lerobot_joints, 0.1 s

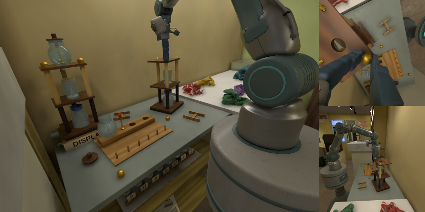R joints -10 26 83 -1 72 -63, 605 95 356, -1 -1 -100, -96 30 0, 26. Torso joints 197. Base. Camera -227 411 453, 87 -27 -41, -32 -95 -6
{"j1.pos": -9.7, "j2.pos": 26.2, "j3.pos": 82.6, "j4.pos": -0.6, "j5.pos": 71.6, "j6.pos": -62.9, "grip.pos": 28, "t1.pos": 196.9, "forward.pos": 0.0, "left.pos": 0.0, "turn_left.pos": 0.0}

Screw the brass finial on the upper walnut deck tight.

{"j1.pos": -9.8, "j2.pos": 26.8, "j3.pos": 81.7, "j4.pos": 0.0, "j5.pos": 71.7, "j6.pos": -34.6, "grip.pos": 23, "t1.pos": 196.9, "forward.pos": 0.1, "left.pos": 0.0, "turn_left.pos": 0.0}
